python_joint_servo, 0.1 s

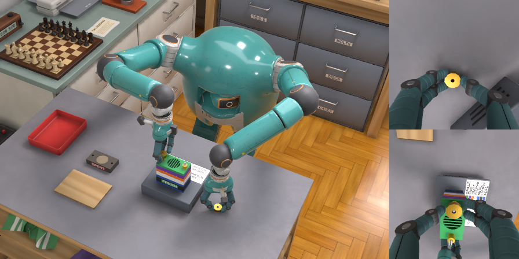R joints 130 49 -72 80 105 -103 -117, 547 -72 165, 0 0 -100, -100 1 0, 31, tips 0 -24 146, 12 23 147, -12 24 147. L joints 142 50 -121 85 123 -65 165, 575 127 17, 0 1 -100, 44 -90 -1, 17, tips 0 17 145, 12 -18 147, -12 -17 146. Torso joints 369. Base. Camera 1637 357 1366, -70 -21 -68, -32 95 3
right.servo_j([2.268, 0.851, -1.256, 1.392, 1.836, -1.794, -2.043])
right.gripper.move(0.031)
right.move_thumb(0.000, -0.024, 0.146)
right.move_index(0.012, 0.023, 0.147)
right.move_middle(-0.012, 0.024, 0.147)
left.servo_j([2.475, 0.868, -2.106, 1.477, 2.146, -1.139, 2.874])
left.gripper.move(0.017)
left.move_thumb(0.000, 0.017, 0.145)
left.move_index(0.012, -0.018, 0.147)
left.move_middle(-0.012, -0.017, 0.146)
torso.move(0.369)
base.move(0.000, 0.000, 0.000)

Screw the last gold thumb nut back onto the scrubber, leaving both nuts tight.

right.servo_j([2.258, 0.848, -1.228, 1.391, 1.824, -1.811, -2.537])
right.gripper.move(0.016)
right.move_thumb(0.000, -0.018, 0.145)
right.move_index(0.012, 0.013, 0.147)
right.move_middle(-0.012, 0.013, 0.147)
left.servo_j([2.481, 0.871, -2.105, 1.478, 2.147, -1.143, 2.874])
left.gripper.move(0.002)
left.move_thumb(0.000, 0.002, 0.140)
left.move_index(0.012, -0.004, 0.142)
left.move_middle(-0.012, -0.007, 0.143)
torso.move(0.368)
